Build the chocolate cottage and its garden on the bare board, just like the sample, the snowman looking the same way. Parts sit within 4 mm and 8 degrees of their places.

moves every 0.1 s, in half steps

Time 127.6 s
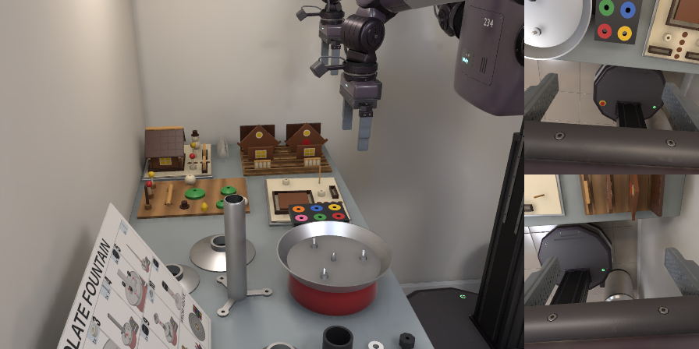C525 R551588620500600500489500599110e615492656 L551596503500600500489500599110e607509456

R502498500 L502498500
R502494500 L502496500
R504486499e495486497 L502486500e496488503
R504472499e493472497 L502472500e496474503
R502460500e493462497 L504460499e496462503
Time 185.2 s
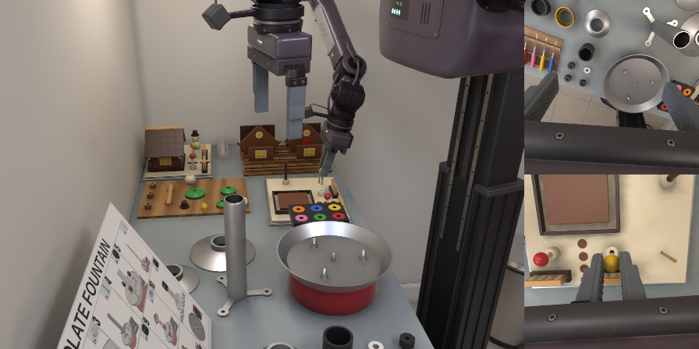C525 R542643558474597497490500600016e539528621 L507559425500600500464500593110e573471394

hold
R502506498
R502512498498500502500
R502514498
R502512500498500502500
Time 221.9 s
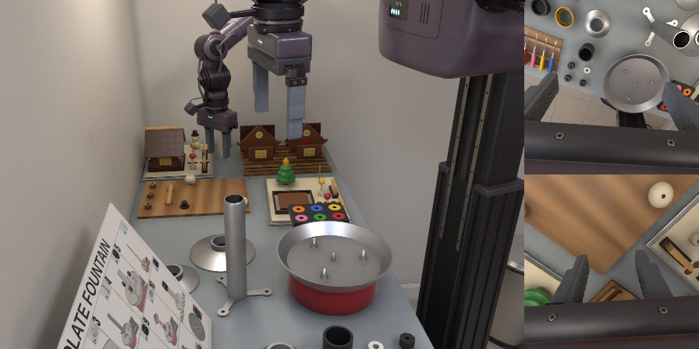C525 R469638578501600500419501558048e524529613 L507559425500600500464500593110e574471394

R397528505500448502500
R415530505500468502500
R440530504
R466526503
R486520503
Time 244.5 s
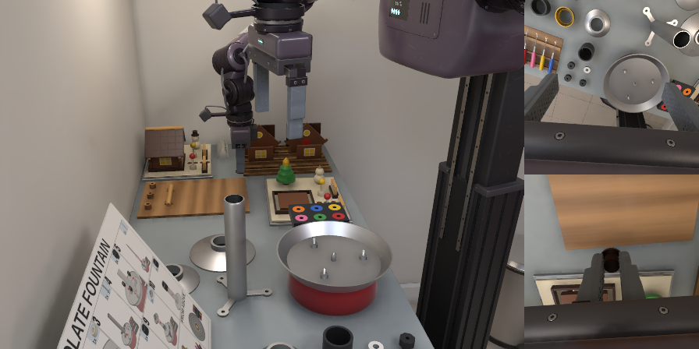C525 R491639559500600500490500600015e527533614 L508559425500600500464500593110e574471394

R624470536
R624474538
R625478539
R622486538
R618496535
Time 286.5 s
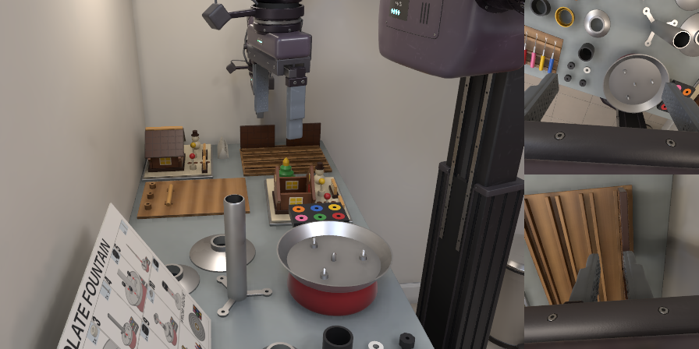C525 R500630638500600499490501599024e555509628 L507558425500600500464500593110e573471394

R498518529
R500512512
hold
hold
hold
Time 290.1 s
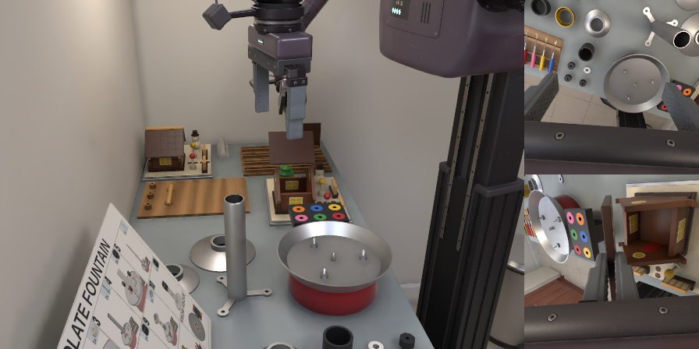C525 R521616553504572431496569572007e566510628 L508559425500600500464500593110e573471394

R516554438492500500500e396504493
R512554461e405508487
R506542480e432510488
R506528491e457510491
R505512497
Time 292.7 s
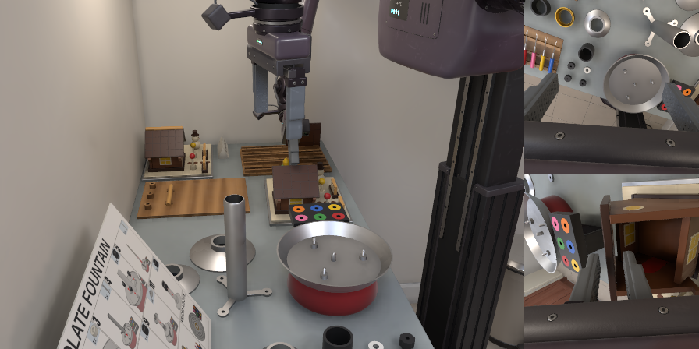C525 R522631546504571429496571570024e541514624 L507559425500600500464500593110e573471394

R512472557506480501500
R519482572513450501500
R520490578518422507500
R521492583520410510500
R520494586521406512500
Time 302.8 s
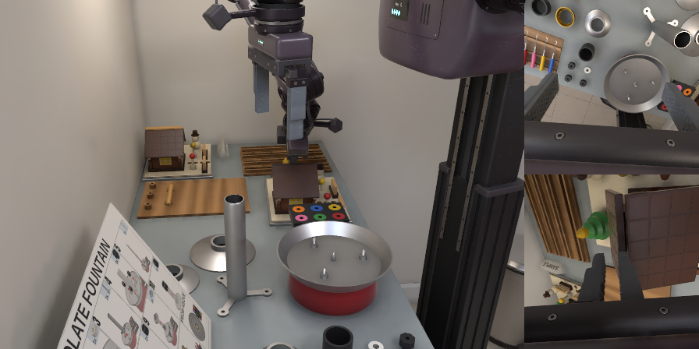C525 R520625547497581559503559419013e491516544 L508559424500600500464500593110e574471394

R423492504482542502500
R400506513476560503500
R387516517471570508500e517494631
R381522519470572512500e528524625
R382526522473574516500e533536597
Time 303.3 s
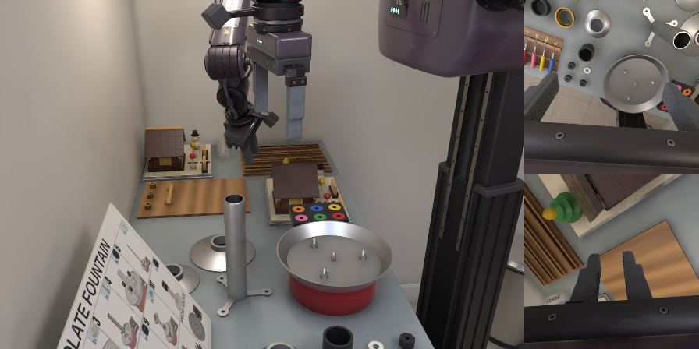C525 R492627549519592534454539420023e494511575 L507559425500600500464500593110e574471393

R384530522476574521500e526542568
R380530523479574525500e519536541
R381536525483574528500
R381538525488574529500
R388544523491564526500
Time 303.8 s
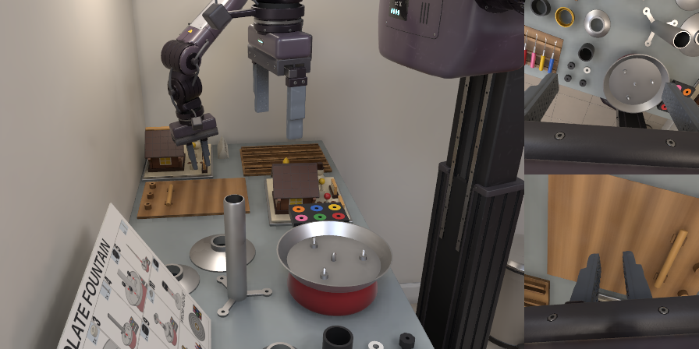C525 R459637556510599504406511467023e499520587 L508559425500600500464500593110e574471393

R399548523494550522500
R422548516499528513500
R447546509
R471536500501500504500
R491524496
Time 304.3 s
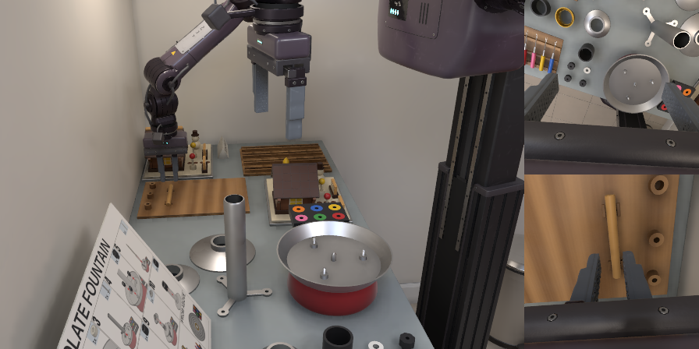C525 R439648561501600500400501491023e497533574 L507559425500600500464500593110e574471393

R502510498
hold
R504498499500500500500
hold
hold
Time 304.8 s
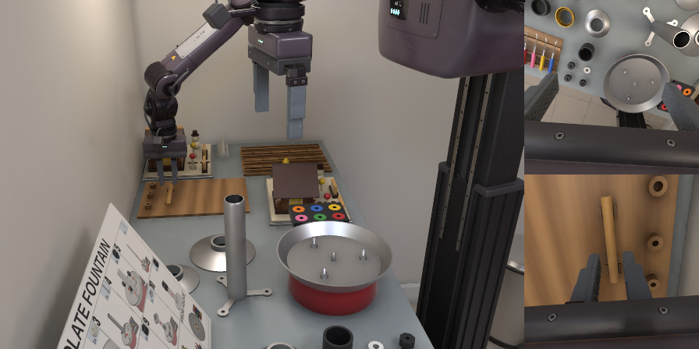C525 R438651561500600500400500490023e497534573 L508559425500600500464500593110e574471393

hold
hold
hold
R506496501
hold
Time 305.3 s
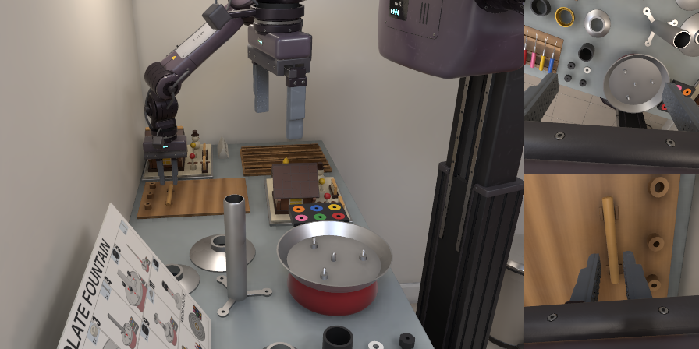C525 R439651561500600500400500490023e497534573 L508559425500600500464500593110e574471393

hold
hold
R504506497
R503518493
R505528493
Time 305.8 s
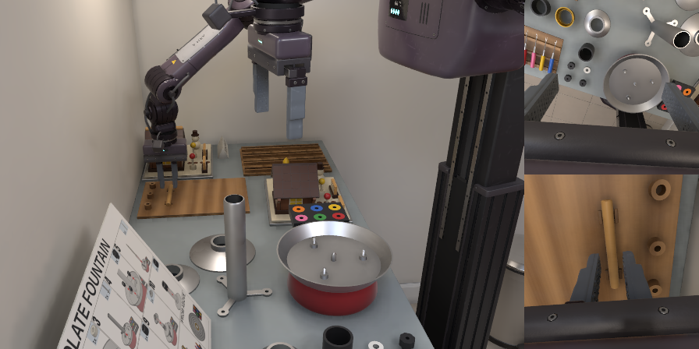C525 R438654560500600500400500490023e497536571 L508559425500600500464500593110e574471393

R505530495
R504526497
R504516497
R506506499
hold
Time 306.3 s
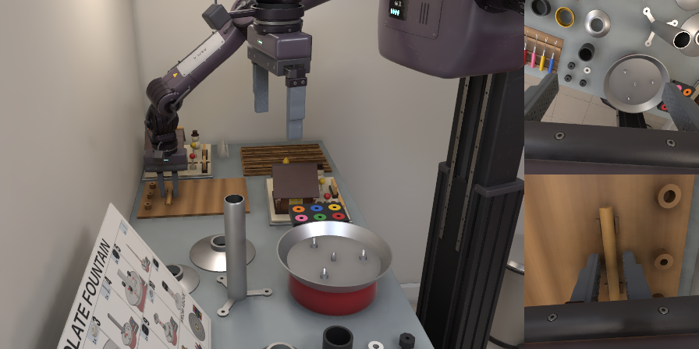C525 R438660559500600500400500490023e499542564 L508559425500600500464500593110e574471393

hold
R504496499500500500491
hold
hold
R506496501
hold
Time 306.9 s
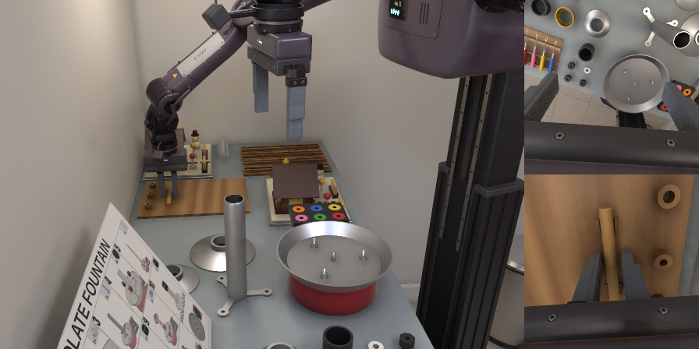C525 R438660559500600500400500490014e499543564 L507559425500600500464500593110e574471393

hold
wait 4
R506496501
hold
hold
hold
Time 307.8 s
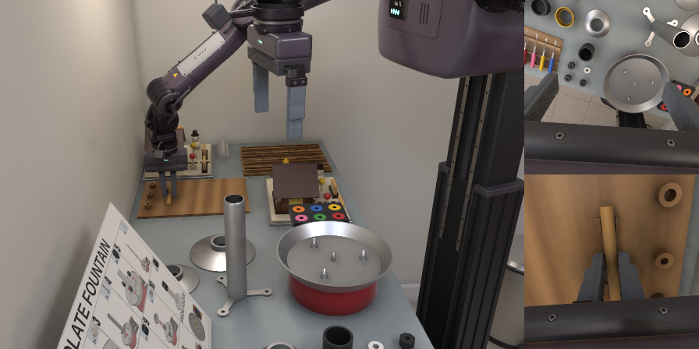C525 R438660560500600500400500490014e499542564 L508559425500600500464500593110e574471393

R504496499500500500497
hold
hold
R506496501
hold
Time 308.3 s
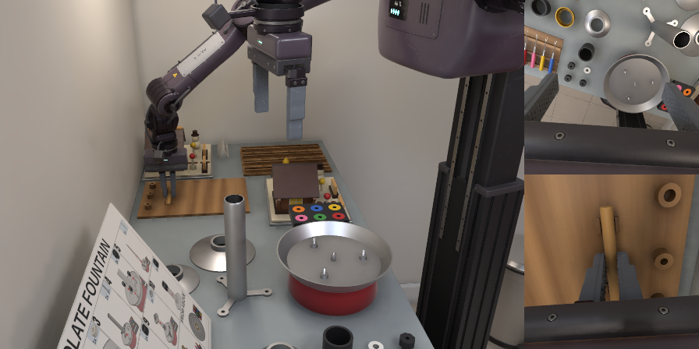C525 R438660560500600500400500490011e499542564 L507559425500600500464500593110e574471393

hold
R506494499
R506490499
R506486499
R504482501
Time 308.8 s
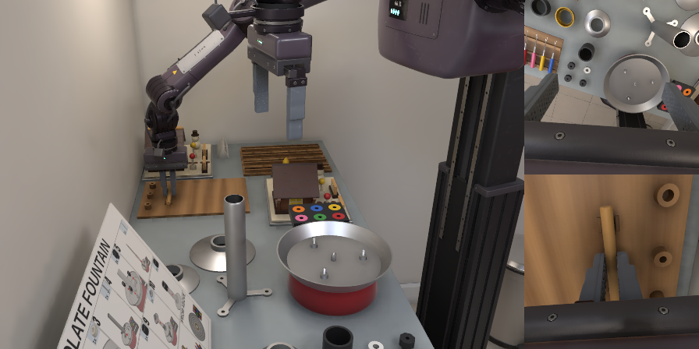C525 R438658559500600500400500490011e498541566 L507559425500600500464500593110e574471393

R512474500500498500500
R526462497500494500500
R546452495500480500500
R569446490500460500500e518450584
R583440487500446500500e530456588
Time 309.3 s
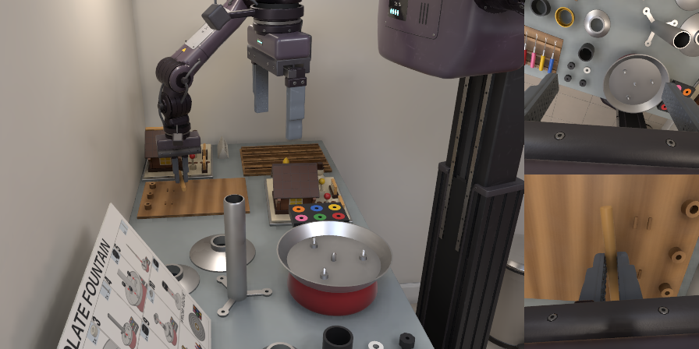C525 R448648559500600500403500474011e500529583 L507559425500600500464500593110e574471393

R596438482500436500500e532454577
R608442480500430500500e534454566
R616446478500428498500e537462558
R618448478500428498500e537472550
R616452478500430498500e535478542
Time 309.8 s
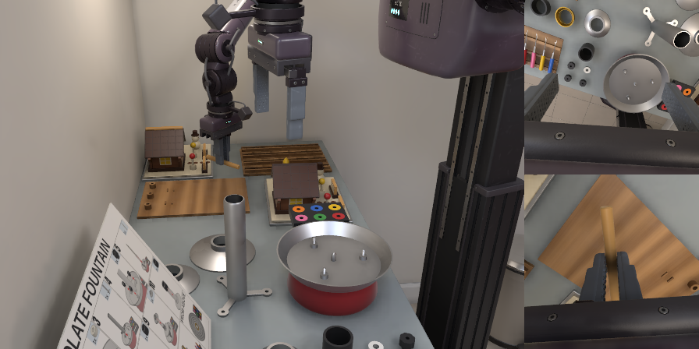C525 R479631554499600500444500417011e510518603 L508559425500600500464500593110e574471393

R618456479500430498500e534482536
R620460477500428498500
R620464479500432500500
R614472480500446500500
R607484482500462498500
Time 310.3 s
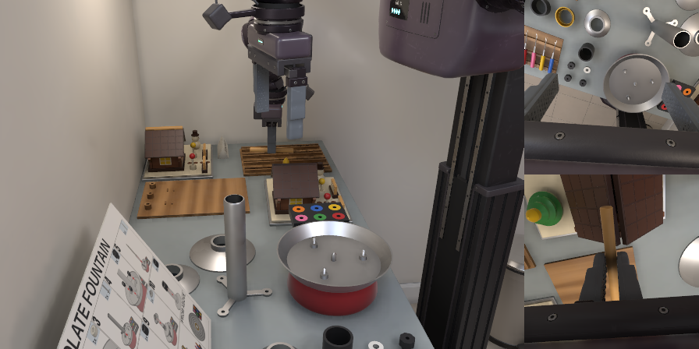C525 R511622549499600500501500400011e520515612 L508559425500600500464500593110e573471393

R589498486500480498500
R563508489
R537516492
R518516496
hold
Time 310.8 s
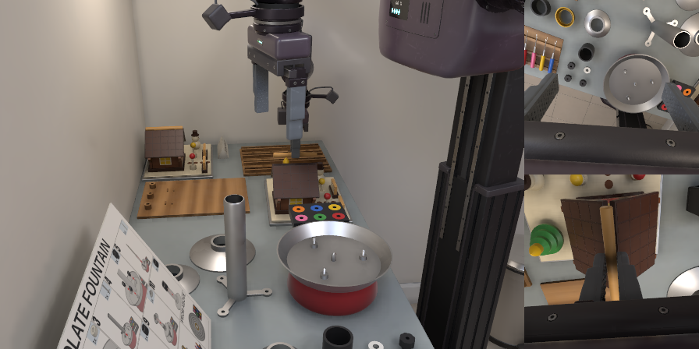C525 R523625547500600500506500400011e520517612 L507559425500600500464500593110e573471394

R504502499
hold
hold
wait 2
R498500500
R498500498
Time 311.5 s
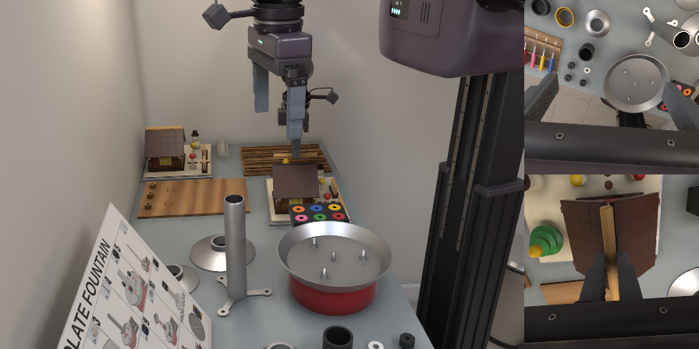C525 R523625547500600500506500400011e519518612 L508559425500600500464500593110e573471394

hold
hold
R502500500
R502506500
R502514500
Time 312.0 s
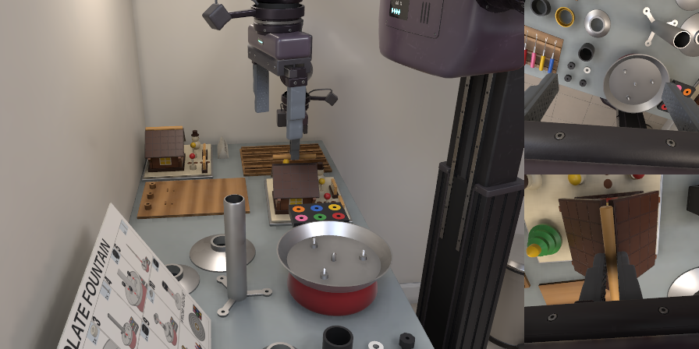C525 R522626547500600500506500400011e519518611 L508559425500600500464500593110e573471394

R502518500
R502518498
R502512498
R502508500
hold
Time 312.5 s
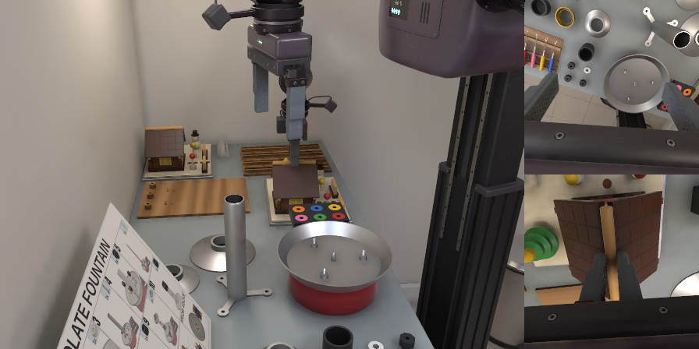C525 R522630546500600500506500400011e517519610 L507559425500600500464500593110e573471394

hold
hold
hold
R502500500500502500512
hold
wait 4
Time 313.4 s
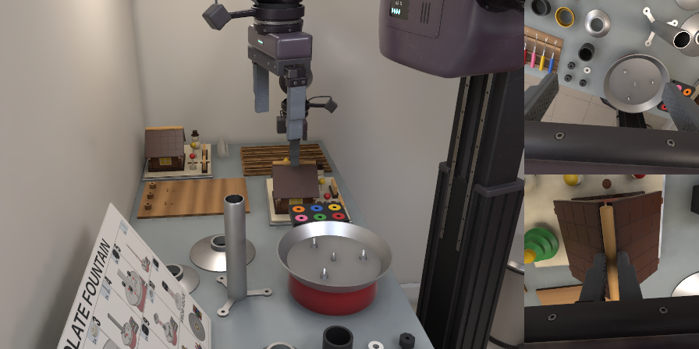C525 R522630546500600500505500400011e517519610 L508559425500600500464500593110e573471394

hold
hold
R502492500
R502480500
R503462504500500502537
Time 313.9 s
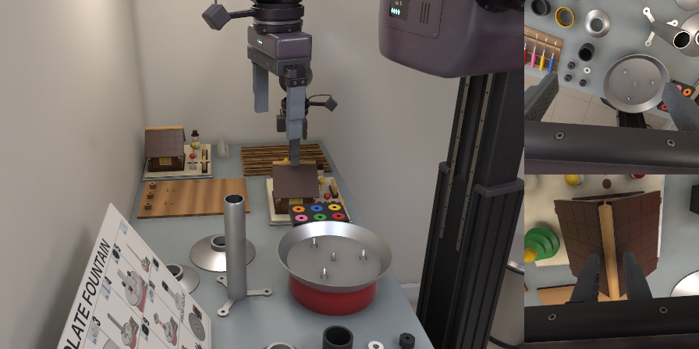C525 R522628546500600500505500400023e518519611 L507559425500600500464500593110e573471394

R502440510
R500432529
R497434554
R499446564
R500460559
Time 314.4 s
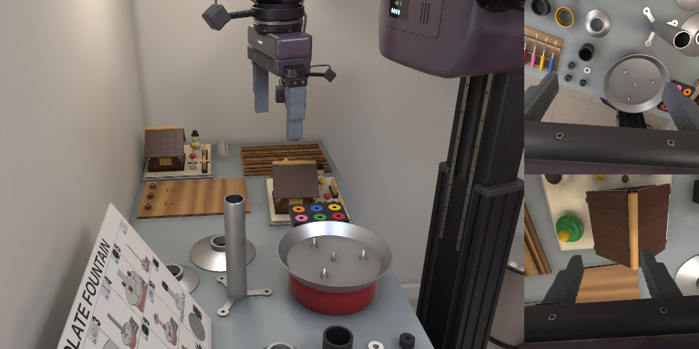C525 R521612556499600500505500400060e538513623 L508559425500600500464500593110e573471393

R499472545
R498480529
R499488515
hold
hold
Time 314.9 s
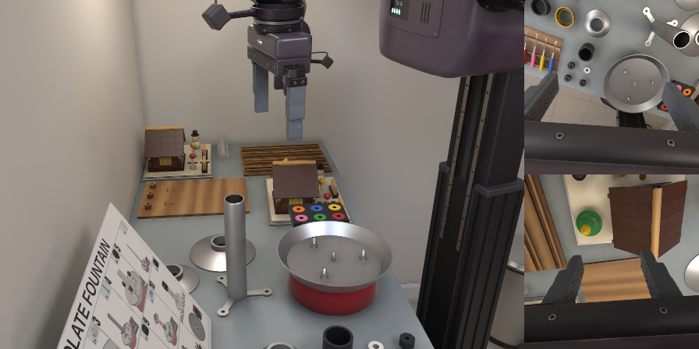C525 R520607564499600500505500400060e549512627 L507559425500600500464500593110e573471394

hold
hold
hold
hold
hold
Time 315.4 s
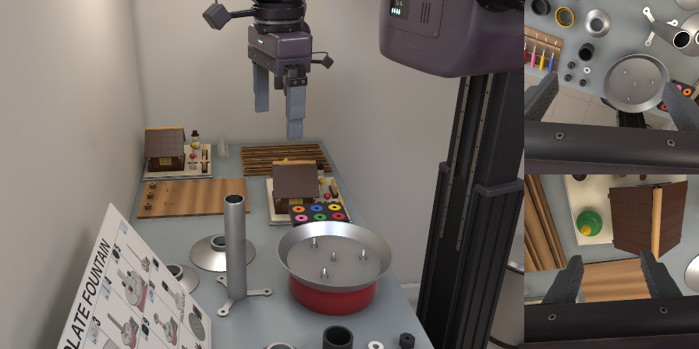C525 R521608564499600500505500400060e549512627 L508559425500600500464500593110e573471394

hold
hold
hold
hold
hold
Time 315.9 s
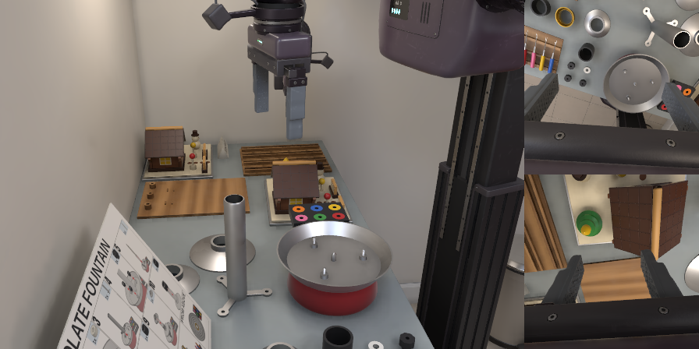C525 R521608564499600500505500400060e549512627 L508559425500600500464500593110e573471394

done
